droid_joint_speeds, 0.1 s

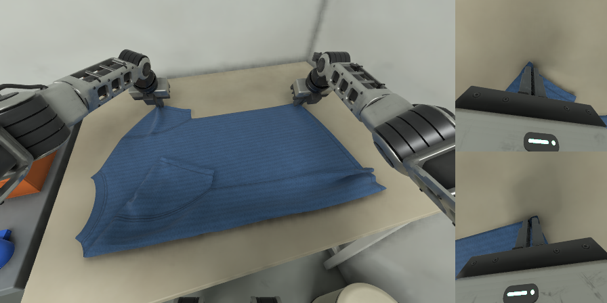R joints 69 14 -41 27 45 -60 -5, 719 -252 452, 50 7 -87, 16 -99 0, 6. L joints 76 17 -77 33 63 -56 24, 713 241 452, 48 4 -87, 9 -100 0, 3. Torso joints 352. Base. Head 0 48. Camera 118 0 858, 67 0 -74, 0 -100 0

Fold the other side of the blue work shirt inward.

[-0.05, 0.12, 0.00, 0.30, -0.01, -0.16, 0.11, 0.93, 0.11, 0.21, -0.21, 0.42, 0.09, -0.12, 0.25, 1.00, -0.005, 0.000, 0.000, 0.00, 0.00, 0.00]
